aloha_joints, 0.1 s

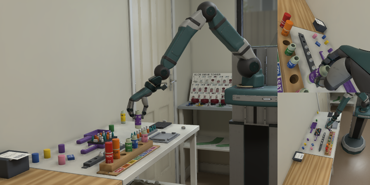R joints 49 32 114 -7 0, 442 -419 162, 5 -5 -100, 65 -76 7, 22, tips 15 26 124, 21 64 126, 4 63 125. Torso joints 736. Base. Camera 1925 463 487, -86 -50 -12, -50 86 -4
[0.859, 0.563, 1.992, -0.127, 0.001, 0.23, 0.015, 0.026, 0.124, 0.021, 0.064, 0.126, 0.004, 0.063, 0.125, 0.736, 0.000, 0.000, 0.000]

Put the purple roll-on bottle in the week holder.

[0.807, 0.643, 1.975, -0.191, 0.001, 0.07, 0.017, 0.047, 0.118, 0.020, 0.048, 0.120, 0.004, 0.056, 0.123, 0.736, 0.000, 0.000, 0.000]
